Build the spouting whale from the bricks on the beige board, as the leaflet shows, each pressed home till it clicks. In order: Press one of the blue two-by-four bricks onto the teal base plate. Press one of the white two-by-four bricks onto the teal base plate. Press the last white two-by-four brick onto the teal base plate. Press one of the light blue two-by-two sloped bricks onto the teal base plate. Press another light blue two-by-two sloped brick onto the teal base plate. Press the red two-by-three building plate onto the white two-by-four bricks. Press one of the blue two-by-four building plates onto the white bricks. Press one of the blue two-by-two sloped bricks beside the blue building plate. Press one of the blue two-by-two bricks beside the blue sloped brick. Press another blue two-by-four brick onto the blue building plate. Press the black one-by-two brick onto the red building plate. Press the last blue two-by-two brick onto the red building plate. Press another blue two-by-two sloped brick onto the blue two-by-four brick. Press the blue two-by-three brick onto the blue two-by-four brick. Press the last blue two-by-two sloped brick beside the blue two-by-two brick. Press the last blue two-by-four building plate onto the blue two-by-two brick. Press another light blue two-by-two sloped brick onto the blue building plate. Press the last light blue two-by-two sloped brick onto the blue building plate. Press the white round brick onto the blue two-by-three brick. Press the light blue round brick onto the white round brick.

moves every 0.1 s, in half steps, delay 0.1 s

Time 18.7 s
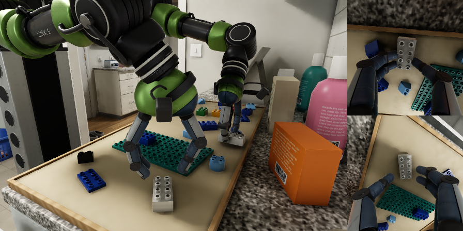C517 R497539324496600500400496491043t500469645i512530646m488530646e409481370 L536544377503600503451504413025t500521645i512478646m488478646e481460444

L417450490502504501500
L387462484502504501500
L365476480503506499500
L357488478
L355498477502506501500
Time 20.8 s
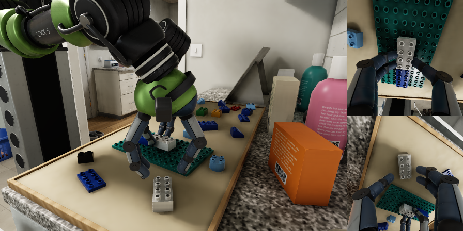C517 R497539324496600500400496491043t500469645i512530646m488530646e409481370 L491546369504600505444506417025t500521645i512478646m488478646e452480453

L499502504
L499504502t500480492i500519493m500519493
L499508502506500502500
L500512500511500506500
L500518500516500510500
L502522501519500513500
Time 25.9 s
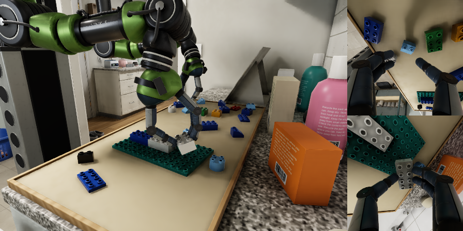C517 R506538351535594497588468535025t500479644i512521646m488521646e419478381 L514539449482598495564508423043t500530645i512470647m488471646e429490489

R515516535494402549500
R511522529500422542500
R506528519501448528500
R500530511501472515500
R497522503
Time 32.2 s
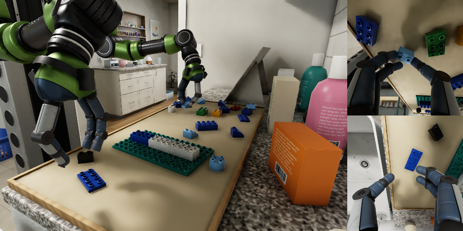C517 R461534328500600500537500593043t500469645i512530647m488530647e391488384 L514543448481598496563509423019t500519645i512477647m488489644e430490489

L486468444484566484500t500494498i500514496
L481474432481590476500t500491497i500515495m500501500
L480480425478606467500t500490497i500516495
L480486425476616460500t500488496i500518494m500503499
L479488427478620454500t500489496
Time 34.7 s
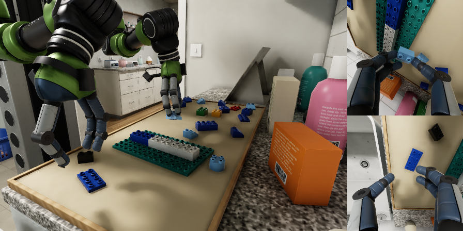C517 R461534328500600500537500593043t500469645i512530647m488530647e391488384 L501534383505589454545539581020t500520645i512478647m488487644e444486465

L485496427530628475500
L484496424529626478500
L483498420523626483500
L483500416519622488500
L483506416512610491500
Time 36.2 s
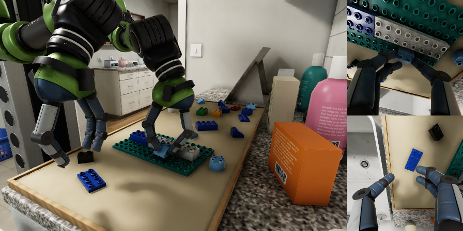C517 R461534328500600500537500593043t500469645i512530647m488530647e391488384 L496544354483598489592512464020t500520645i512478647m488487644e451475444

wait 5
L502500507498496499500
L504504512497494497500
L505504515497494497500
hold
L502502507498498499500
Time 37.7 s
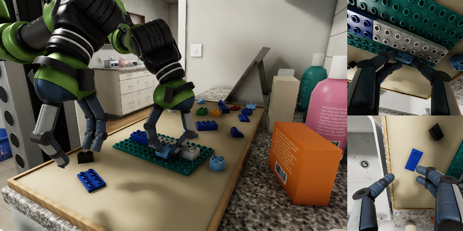C517 R461534328500600500537500593043t500469645i512530647m488530647e391488384 L497546356485598487594510467020t500520645i512478647m488487644e450477446

L499514502
L499516502i500513496
L499518504
hold
L497516503t500492497i500517495m500502499
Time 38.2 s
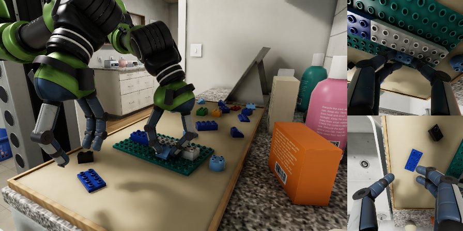C517 R461534328500600500537500593043t500469645i512530647m488530647e391488384 L497547355485598486594510467019t500518645i512476646m488487644e450476445

Lt500491497i500519494m500503499
Lt500490497i500520494m500504499
Lt500489497i500522493m500504499
Lm500504499
Li500521494m500503499
L497516503501500503500i500519495m500502500
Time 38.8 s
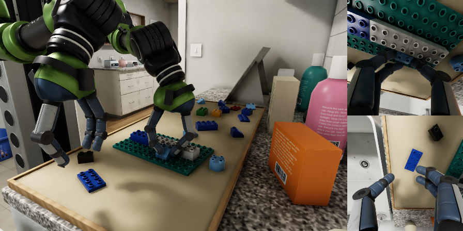C517 R461534328500600500537500593043t500469645i512530647m488530647e391488384 L497547355485598486594509467017t500517644i512476646m488490643e450476445

L497518503505500504500t500490497i500518495m500501500
L497520503506500506500
L497520503506500506500t500489496i500516496
L497522503m500500499
L496520505505500504500t500491497
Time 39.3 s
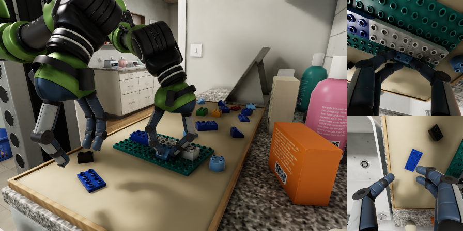C517 R461534328500600500537500593043t500469645i512530647m488530647e391488384 L497547355483598488594512467016t500516643i512475647m488490643e452474443

Lt500490497i500518496m500502500
Lt500487495i500521494m500504499
Lt500486495i500523494m500506499
hold
hold
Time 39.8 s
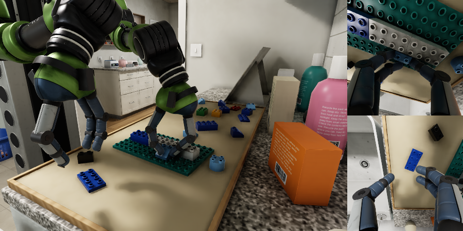C517 R461534328500600500537500593043t500469645i512530647m488530647e391488384 L497547355482598490593514467016t500515643i512474647m488489643e452474442

L498510506500500500500t500493497i500512497m500503499
L501500504t500499500i500500501m500499500
L501498503t500501500i500498500m500498500
Lt500503500i500498500m500497500
L499496504t500505500i500497499m500496500
L499494504t500512502i500494500m500488502
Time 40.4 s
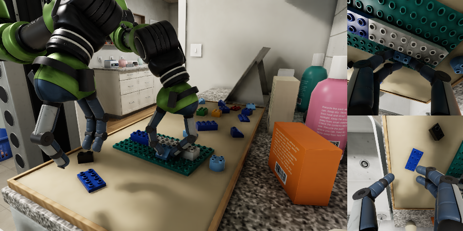C517 R461534328500600500537500593043t500469645i512530647m488530647e391488384 L498547355482598490593514467020t500516642i512470647m488486643e452474442

L499494504498500499500t500516503i500495499m500487502
L497494501t500516503i500499500m500488503
Li500503500
Lt500505501i500504500m500496501
hold
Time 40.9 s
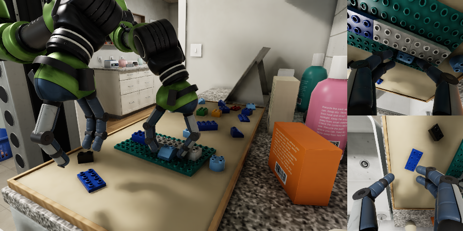C517 R461534328500600500537500593043t500469645i512530647m488530647e391488384 L497546355482598489593513467046t500533645i512469647m488472646e452475443

Lt500492500i500508499m500508500
Lt500488500i500513499m500511500
Lt500488500i500511500m500505500
Lt500501500i500501500m500505500
Lt500494498i500504498m500503499
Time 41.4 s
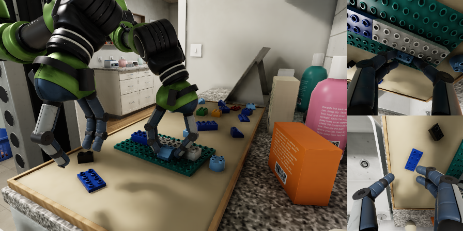C517 R461534328500600500537500593043t500469645i512530647m488530647e391488384 L497546355482598489593513467031t500527646i512476647m488480646e452475443

Lt500486495i500511496m500509497
Lt500478491i500517494m500513494
Lt500477491i500520494m500513495
Lt500481492i500520494m500510497
Li500521493
Lt500484494i500523492
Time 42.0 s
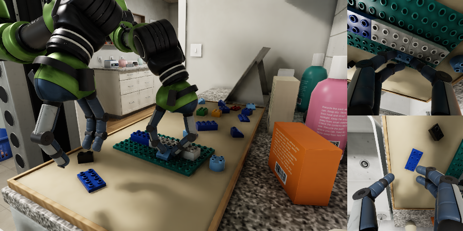C517 R461534328500600500537500593043t500469645i512530647m488530647e391488384 L497547355482598489593514467014t500517643i512476647m488496641e452474443

Lt500485494
L501500504499500502500t500487496i500523493m500500501
L501506504498500506500t500488496i500520494m500498501
L501510504497500509500t500489496
L501514504494500511500t500491497i500518495m500497501
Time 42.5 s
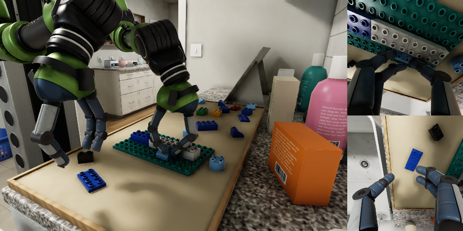C517 R461534328500600500537500593043t500469645i512530647m488530647e391488384 L498547355480597489593516467013t500516643i512475647m488496641e453474443

L499516504495500509500t500493498i500517495m500497502
L499516504m500497501
Lt500494499
L497514503501500503500t500495499
Li500520494
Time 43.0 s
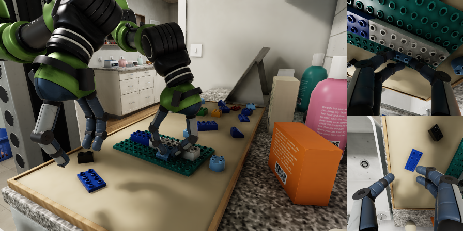C517 R461534328500600500537500593043t500469645i512530647m488530647e391488384 L498547355476596486592518466015t500515643i512474647m488493643e454474443

Lt500495499i500521494
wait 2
L499506504500500500500t500497499i500511498
L501500504t500499500i500501500
L501498504t500502500i500499500m500498500
L499498504t500503500i500498500m500497500
L499496504t500505500i500497499m500495500
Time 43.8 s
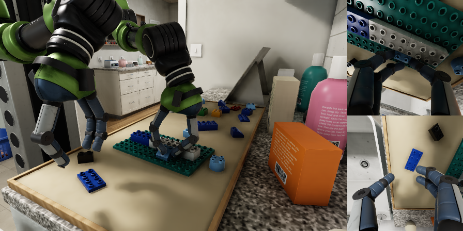C517 R461534328500600500537500593043t500469645i512530647m488530647e391488384 L498547355476596487592519466017t500516642i512471647m488492643e454474443

L497492503t500511502i500494500m500486502
L497478503t500514503i500494500m500484503
L499462504t500515503i500499500m500485503
L508450513500490500500t500509502i500503500
L518446527504476501500t500502500i500504499m500495501
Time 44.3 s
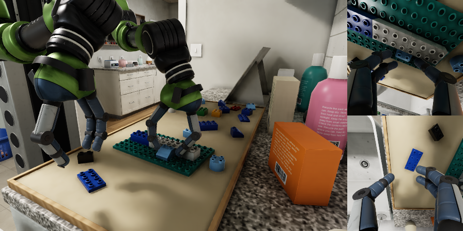C517 R461534328500600500537500593043t500469645i512530647m488530647e391488384 L498544355476596487592519467044t500532645i512466647m488474646e453475444

L530456553506452502500t500498500m500497501
R501498504 L543466572508428503500
R510498514500496500500 L551478586506406502500
R520500526500490500500 L554486589501392503500
R540502548503480499500 L550494587497382503500
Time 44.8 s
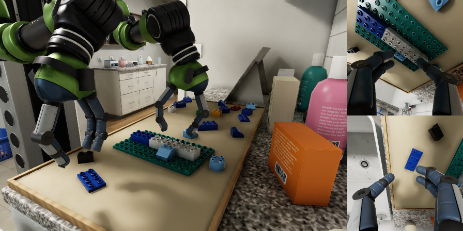C517 R462534329500600500536500593043t500469645i512530647m488530647e392488384 L505536366481596480598521507044t500531645i512470646m488471647e453478451

R557504567503468497500 L549498585492378506500
R573506587506458496500 L546500582487376508500
R585506597506450494500 L546502580483376511500
R590506606507446492500 L545502577480376514500
R593506609508446490500 L544502575477376517500
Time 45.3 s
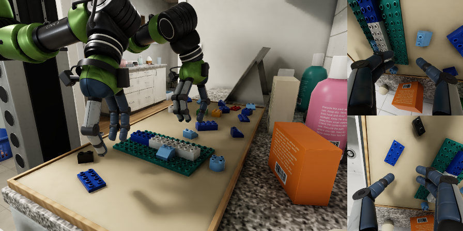C517 R475535343502600503512497599043t500469645i512530647m488530647e395488386 L515536382500593464558529576043t500531645i512470646m488471647e452482459

R593508609508446490500 L542502574474376520500
R593508609508446490500 L540502573473378522500
R595508610508448488500 L541500571472378526500
R595506610508450488500 L541500571472378531500
R594506607507454487500 L541500570472378532500
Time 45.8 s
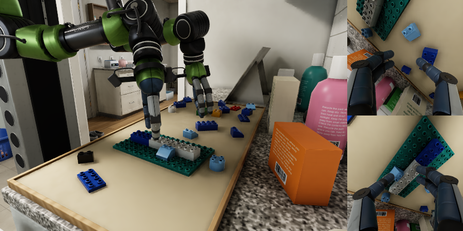C517 R494537365505599510475492596043t500469645i512530647m488530647e401486389 L524536396522587456478548585043t500531645i512470646m488471647e453484466

R591506604507458487500 L541500570471378534500
R580506592506464489500 L541502570472378537500
R567506581505470491500 L539502569472380539500
R549502560503480492500 L540500567473380539500
R532500541502488494500 L541500565473380539500
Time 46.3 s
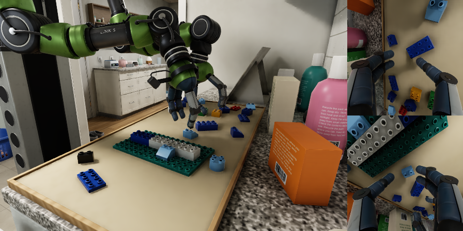C517 R510538385508598515450491586043t500469645i512530647m488530647e411483392 L533537410536586464415546526043t500531645i512470646m488471647e455485473

R517500523501494496500 L541498565475380540500
L541500565477378543500
L541498565478378543500
L543500566478378543500
L542498568481380542500
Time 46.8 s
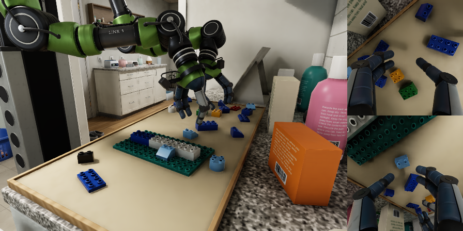C517 R514539389510598516446491584043t500469645i512530647m488530647e412482393 L542537424534592480419518445043t500531645i512470646m488471647e457485478

L544498568484380541500
L544498568488380540500
L546500569491378539500
L548500570494378536500
L549500572497380533500
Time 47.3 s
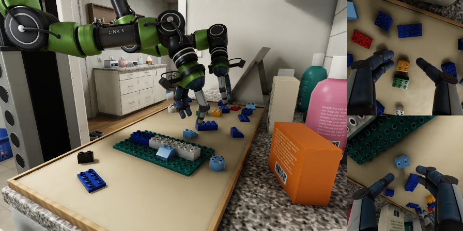C517 R514539389510598516446491584043t500469645i512530647m488530647e412483393 L551537438518598493486495401043t500531645i512470646m488471647e460484481

L549500577499384527500
L549502579500390523500
L546506573503404516500
L543506566503420510500
L533510552503444503500
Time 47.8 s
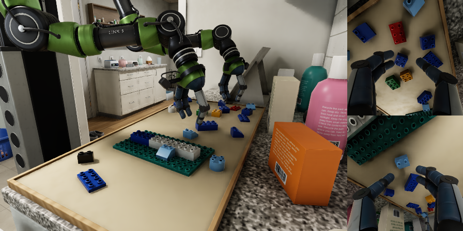C517 R514539389510598516446491584043t500469645i512530647m488530647e412483393 L561538454502600499559499419043t500531645i512470646m488471647e464483483

L523510538502464501500
L512508521503480499500
hold
hold
hold
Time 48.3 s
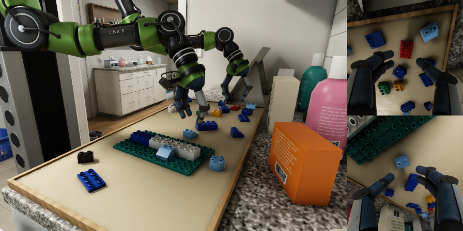C517 R514539389510598516446491584043t500469645i512530647m488530647e412483393 L565540460500600501575500434043t500531645i512470646m488471647e465482484

hold
hold
hold
R496498499 L496496499
R497498497 L495496496
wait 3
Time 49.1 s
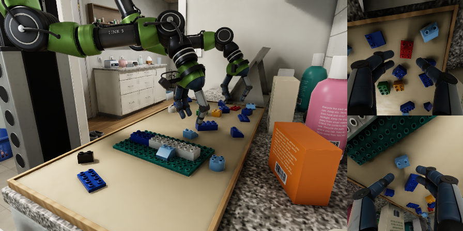C517 R514539389510598516446491584043t500469645i512530647m488530647e412483393 L564540460501600501575500434043t500531645i512470646m488471647e465483484

hold
R496508499
R494518498
R495534496500502500500
R495544496
R496542499
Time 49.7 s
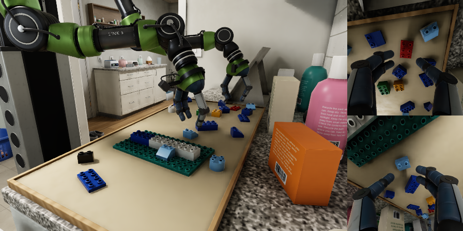C517 R514542388509598516447491584043t500469645i512530647m488530647e412483393 L564540460501600501575500434043t500531645i512470646m488471647e465483484

R496534499t500504501i500495500m500495500
R498520499t500511501i500488500m500488500
R498512499t500505499i500495499m500495499
Rt500503500i500497500m500497500
Rt500504499i500497499m500498499
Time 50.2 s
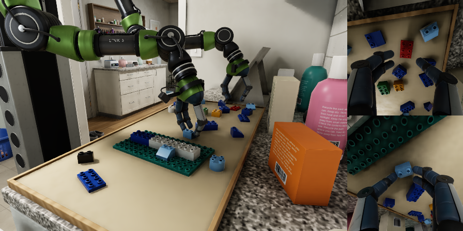C517 R514548388510598516447491584029t500476645i512522647m488522646e413482393 L564540460501600501575500434043t500531645i512470646m488471647e465483484

Rt500513496i500490497m500491497
Rt500521492i500484495m500484495
Rt500522491i500480493m500484495
Rt500518492i500478492
Rt500515494i500475491
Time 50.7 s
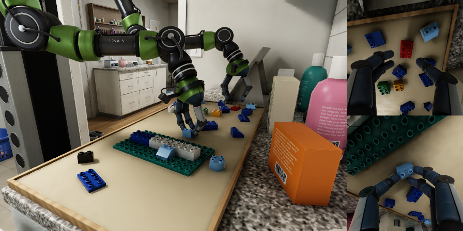C517 R514548388510598516447491584015t500484643i512525647m488507642e413482393 L564540460501600501575500434043t500531645i512470646m488471647e465483484

R496496501t500512496i500479494m500500501
R496482501t500510497i500480494m500503502
R494466498t500509498i500481495m500504502
R493446485500494500500t500507498i500483495m500504501
R485438469500490500500t500506498i500484495m500504501
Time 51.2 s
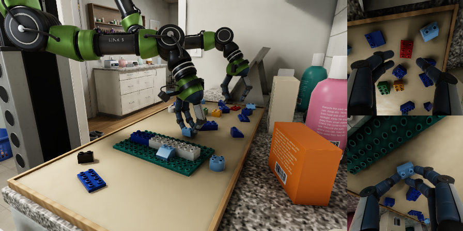C517 R513545388510598516447491584016t500483644i512525647m488507643e412483393 L564540460501600501575500434043t500531645i512470646m488471647e465483484

R479446452502484501500t500505498i500486496m500505501
R474464442501480503500t500504499i500487496m500504501
R471484437503478503500i500485495
R472498435503478503500t500507498i500483495m500500501
R473516438504482501500t500509497m500498500
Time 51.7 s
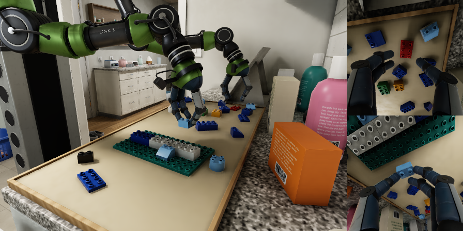C517 R510537378506598518437490577020t500481645i512523647m488512644e408484389 L564540460501600501575500434043t500531645i512470646m488471647e465483484

R475532445502484501500t500510496
R481540464t500509497i500485496
R488538481t500508497i500487496m500501500
R494524494t500507498
R496512499500500500500t500506498
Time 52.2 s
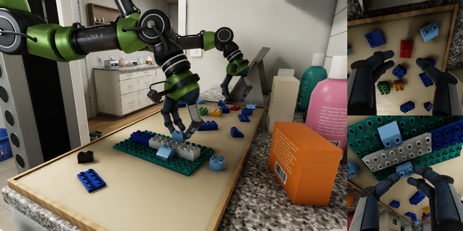C517 R506543370504598520431488571019t500481645i512523647m488511644e406485387 L564540460501600501575500434043t500531645i512470646m488471647e465483484

Ri500485495
hold
Rt500508498
Rt500510497i500485495m500499499
Lt500502501i500498501m500497501
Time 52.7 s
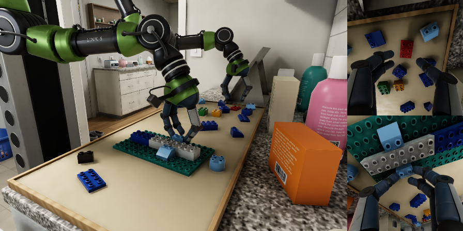C517 R506544370504598520431488572020t500480645i512523647m488512644e406485387 L564540460501600501575500434043t500531645i512470646m488471647e465483484

Ri500484495m500499500 Lt500513503i500488503m500487503
Lt500528503i500472503m500471502
Lt500535500i500467501m500467500
Lt500531497i500469497m500470497
Lm500481497
